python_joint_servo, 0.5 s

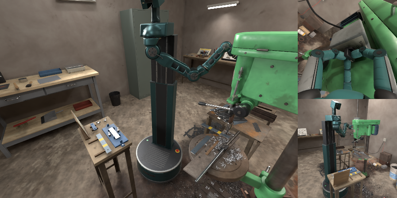R joints -111 53 90 -21 -85 87, 14 651 1280, 66 72 -21, 70 -50 51, 12, tips 0 -11 134, 16 9 136, -10 6 134. Torso joints 717. Base. Camera 981 446 1503, -77 -43 -47, -47 88 -4
arm.servo_j([-1.931, 0.932, 1.566, -0.369, -1.485, 1.524])
arm.gripper.move(0.012)
arm.move_thumb(0.000, -0.011, 0.134)
arm.move_index(0.016, 0.009, 0.136)
arm.move_middle(-0.010, 0.006, 0.134)
torso.move(0.717)
base.move(0.000, 0.000, 0.000)

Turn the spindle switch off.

arm.servo_j([-1.946, 0.948, 1.524, -0.433, -1.532, 1.433])
arm.gripper.move(0.000)
arm.move_thumb(0.000, 0.000, 0.124)
arm.move_index(-0.010, -0.006, 0.113)
arm.move_middle(0.010, -0.004, 0.116)
